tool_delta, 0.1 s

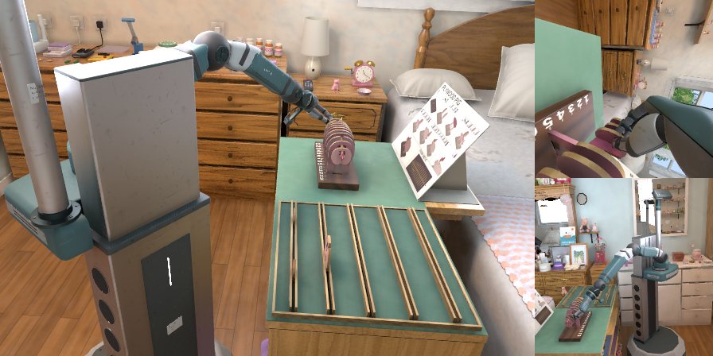R 241 571 1452, 78 62 -1, -1 3 100, 5, tips 15 38 125, 21 58 125, 4 57 126. Base. Camera 706, 2 49 87, 100 -3 0

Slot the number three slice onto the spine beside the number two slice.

R499501489499500499503t500499500i500502500m500501500 B500500500
